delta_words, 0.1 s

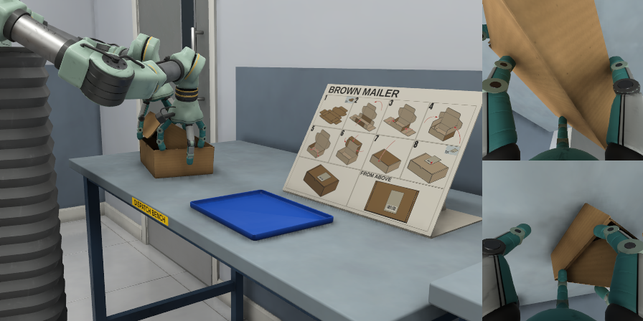R -158 241 1341, -9 96 25, -34 -27 90, 109, tips 0 -62 147, 52 31 146, -55 32 146. L -227 199 1485, 20 98 8, -91 22 -35, 142, tips 0 82 147, 73 -42 145, -74 -43 145. Base. Camera 1125, 0 20 98, 100 0 0

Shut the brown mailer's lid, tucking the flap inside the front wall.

R left 2 down 10 near 1 tipnear 1 tipright 1 close 15t500500499i502494501m506499501 L right 4 down 5 away 1 tipnear 1 tipleft 2 close 6t500499500i487507501m513508502 B500500500
